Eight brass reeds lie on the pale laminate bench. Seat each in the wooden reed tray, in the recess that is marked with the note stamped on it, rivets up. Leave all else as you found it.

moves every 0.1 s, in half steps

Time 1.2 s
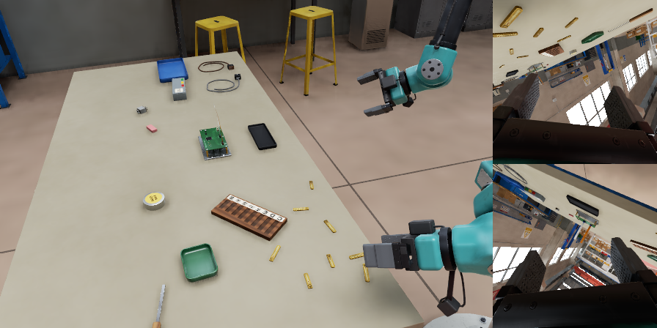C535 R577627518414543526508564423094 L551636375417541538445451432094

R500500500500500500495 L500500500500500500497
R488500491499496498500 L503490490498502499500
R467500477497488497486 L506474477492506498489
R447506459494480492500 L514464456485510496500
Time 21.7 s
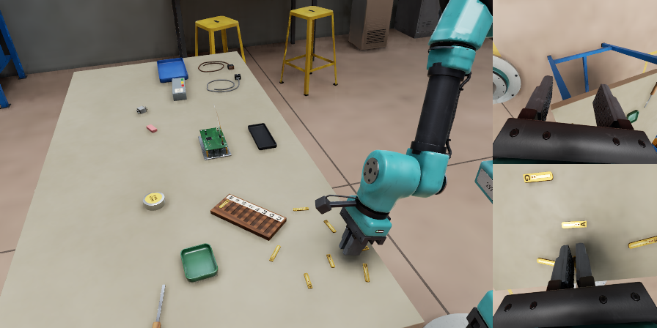C535 R546659398470595491473500596008 L570631316469594485405470508059

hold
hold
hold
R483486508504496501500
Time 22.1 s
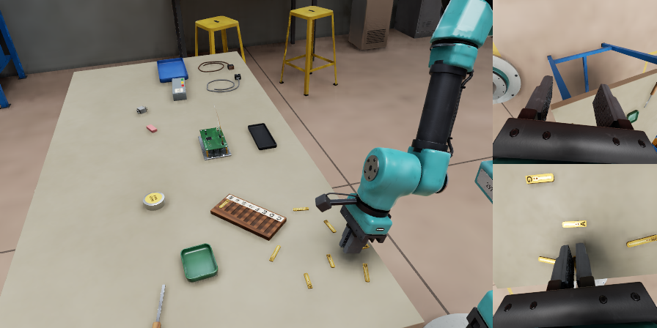C535 R546658398470595492472500596008 L570631316469594485405470508059

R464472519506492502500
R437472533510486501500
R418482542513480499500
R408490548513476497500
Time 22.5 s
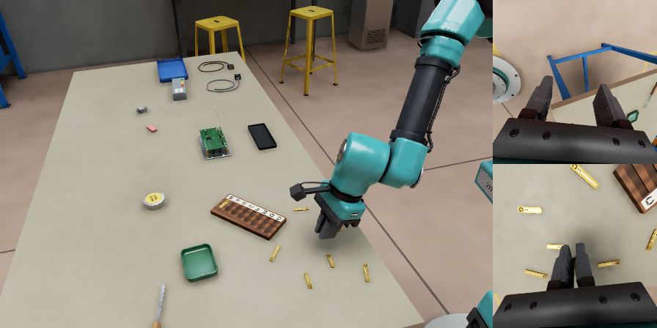C535 R531653406471596495461493592008 L570631316469594485405470508059

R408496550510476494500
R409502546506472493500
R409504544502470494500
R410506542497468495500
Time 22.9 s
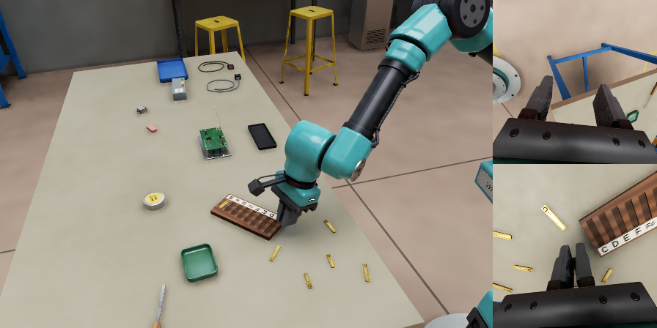C535 R511653416477597492442492581008 L570631316469594485405470508059

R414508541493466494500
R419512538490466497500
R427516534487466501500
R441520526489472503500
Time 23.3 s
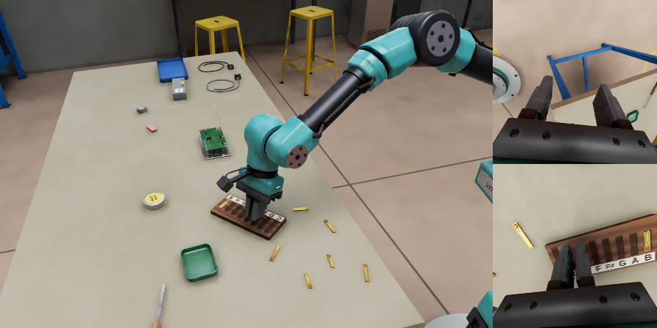C535 R494656424482596480423499564008 L570631316469594485405470508059

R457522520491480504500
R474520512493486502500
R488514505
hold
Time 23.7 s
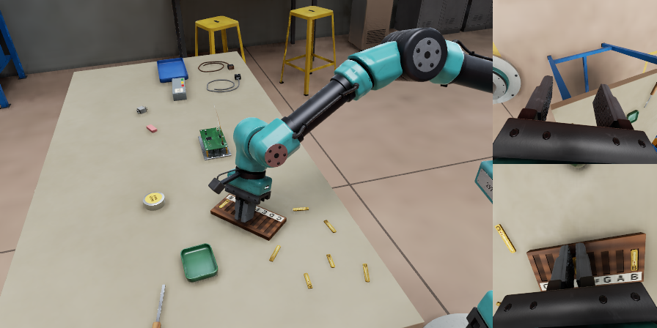C535 R490660426482595475418500558008 L570631316469594485405470508059

R500502500
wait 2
R500504500
R498506501
R498508501500498500500
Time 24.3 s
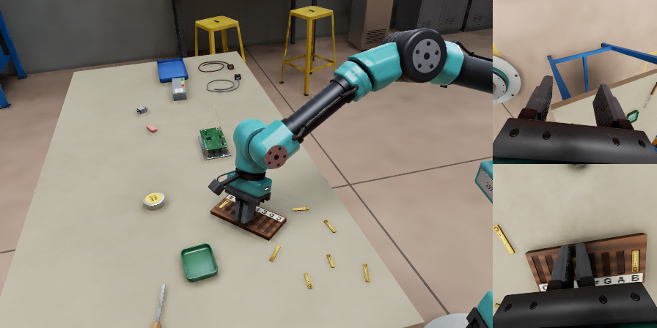C535 R489661426482595475418500558008 L570631316469594485405470508059

R500506500
R500504500
R500502500
hold
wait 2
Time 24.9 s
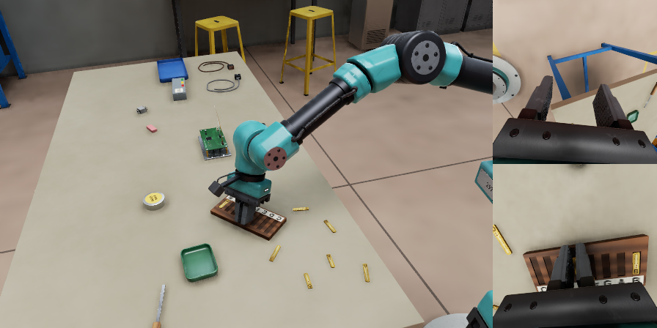C535 R489662426482595475418500557008 L570631316469594485405470508059

R500500500500502500500
hold
R500502500
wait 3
R500502500500500500510
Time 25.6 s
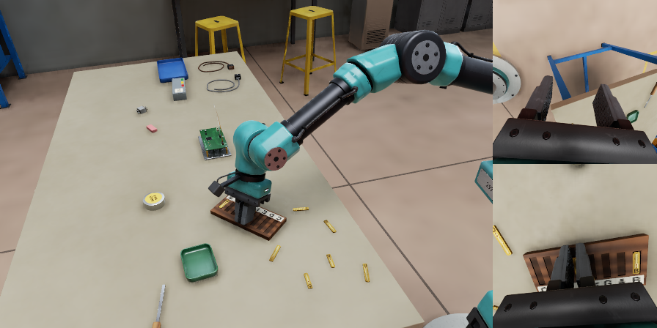C535 R489662426482595475418500558008 L570631316469594485405470508059

R500502500500500500504
R500494500500500500515
R500480500
R500472500
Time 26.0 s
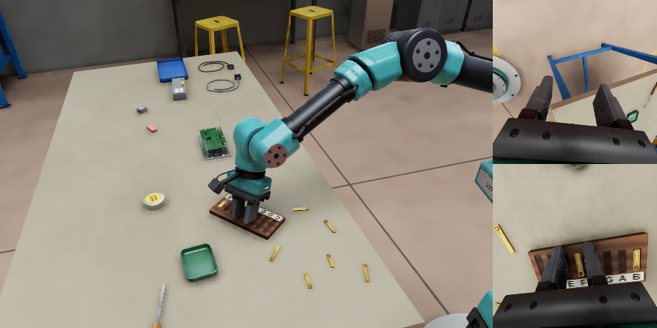C535 R489659426482595475418500558026 L570631316469594485405470508059

R500478500
R501488498
hold
hold
hold
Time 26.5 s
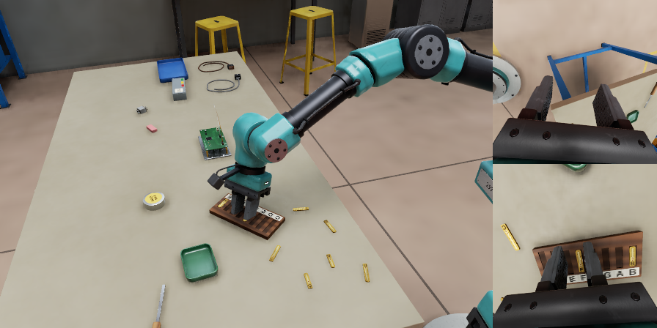C535 R489657426482595475418500558026 L570631316469594485405470508059

R507490504502510499500
R518480511507520498500
R531478517511532499500
R538486521513542499500
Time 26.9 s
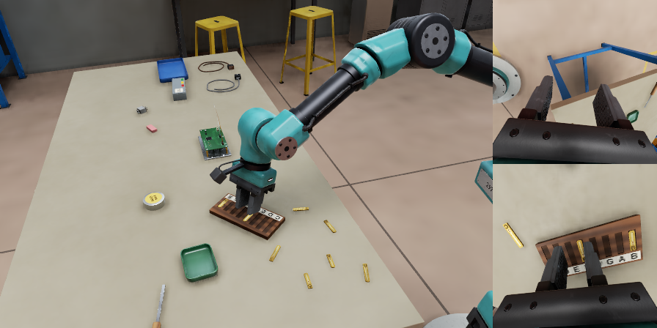C535 R493654428480596482428498569026 L570631316469594485405470508059

R543492524512546501500
R547498525510546503500
R551500526505546505500
R553504527502548509500
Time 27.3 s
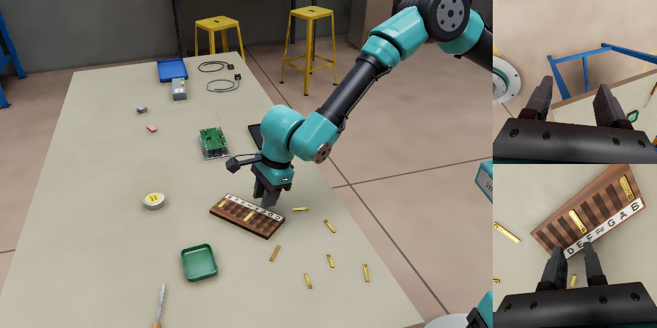C535 R503653433474597496455492589026 L570631316469594485405470508059

R557510528495548509500
R558516524490544508500
R552522522486538505500
R541528517487528503500
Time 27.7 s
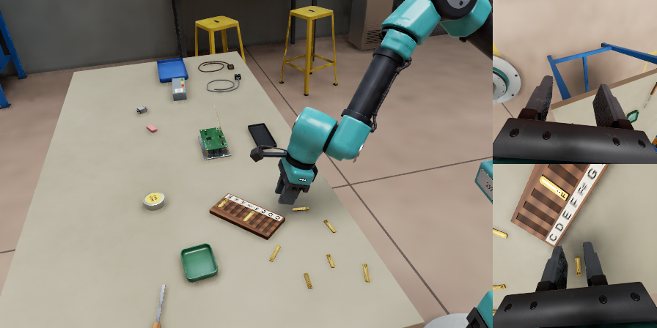C535 R515656438468595500487496599026 L570631316469594485405470508059

R524524511491516502500
R512516503
R504508501498502499500
hold
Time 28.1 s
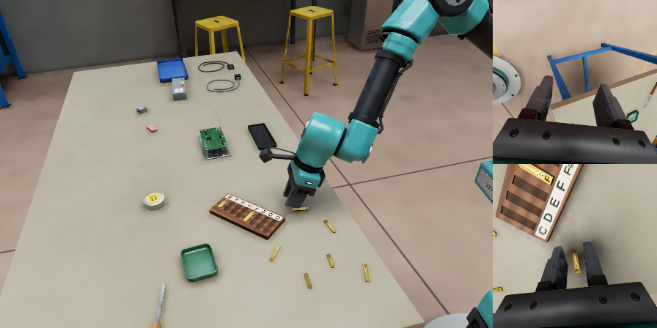C535 R519660440468595498494500600026 L570631316469594485405470508059

hold
R501512498500500500496
R502522494500498500500
R502524494
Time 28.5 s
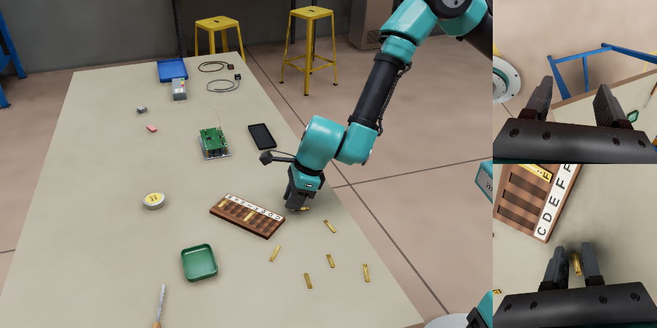C535 R519662439468595498494500600022 L570631316469594485405470508059

R501518498
R500512500
R500506500
hold
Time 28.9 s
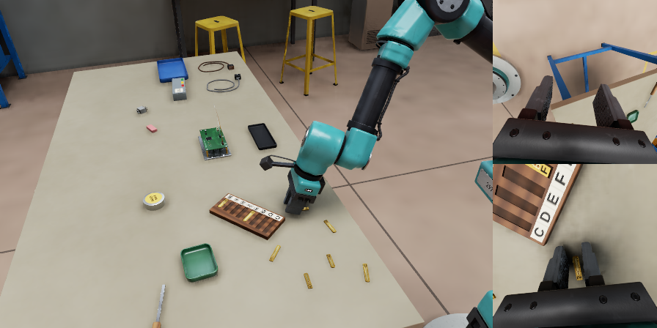C535 R519665439468595498493500600022 L570631316469594485405470508059

R500504500
hold
hold
R500500500
R500498500
hold
R498498499500500500478
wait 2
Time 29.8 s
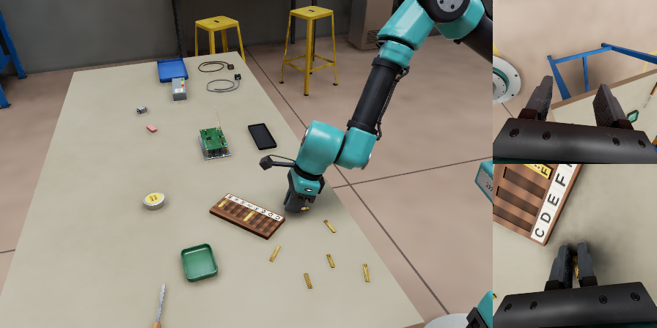C535 R519664439468595498493500600009 L570631316469594485405470508059

hold
hold
hold
R500488500
R502476499
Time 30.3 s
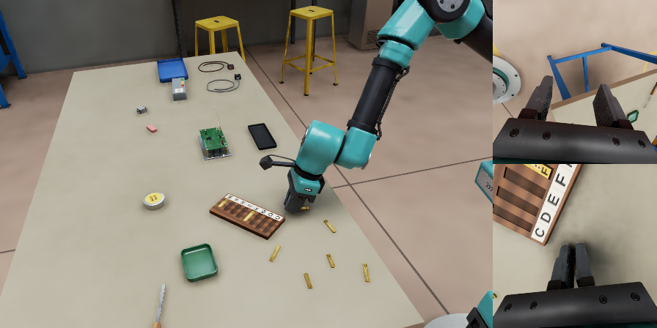C535 R519664439468595498493500600008 L570631316469594485405470508059

R502472499
R500476500
R500484500
R500494500
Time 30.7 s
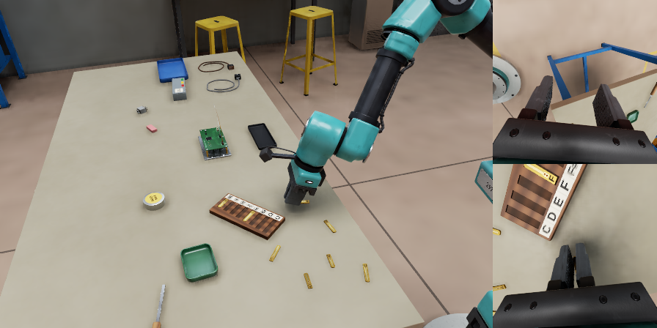C535 R519658439468595498493500600008 L570631316469594485405470508059

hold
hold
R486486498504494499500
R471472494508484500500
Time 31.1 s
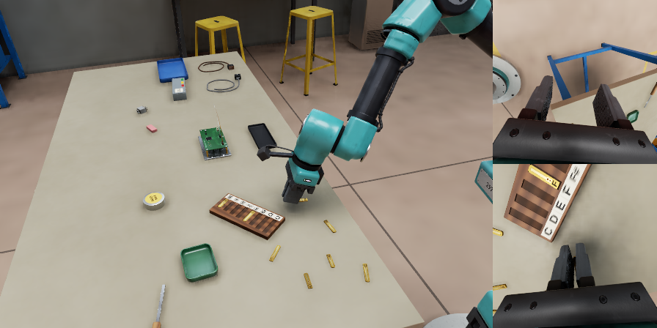C535 R517656439468595498490498599008 L570631316469594485405470508059

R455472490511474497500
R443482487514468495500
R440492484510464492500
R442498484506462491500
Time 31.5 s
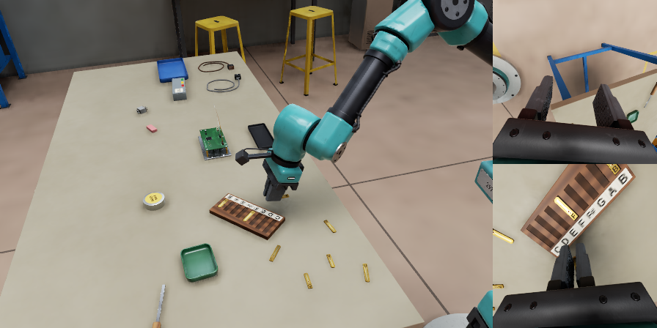C535 R505653436472596498465492593008 L570631316469594485405470508059

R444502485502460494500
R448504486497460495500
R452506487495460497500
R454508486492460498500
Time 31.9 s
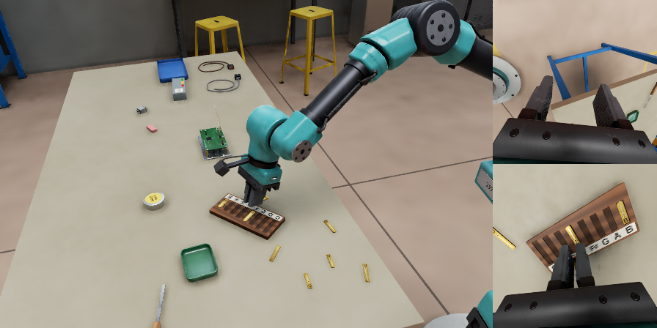C535 R494654433478597489439495579008 L570631316469594485405470508059

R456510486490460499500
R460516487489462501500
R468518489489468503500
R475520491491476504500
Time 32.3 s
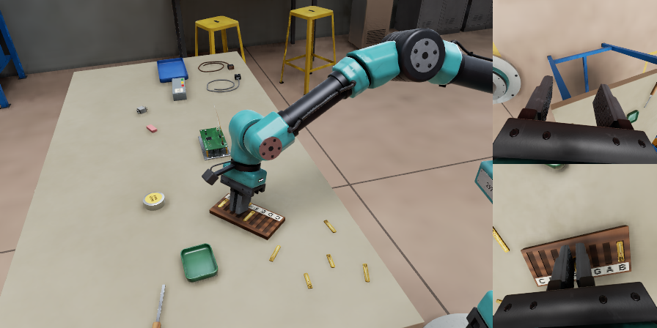C535 R486657430481595476420500561008 L570631316469594485405470508059

R485518496495486503500
R492514498498494501500
hold
hold
hold
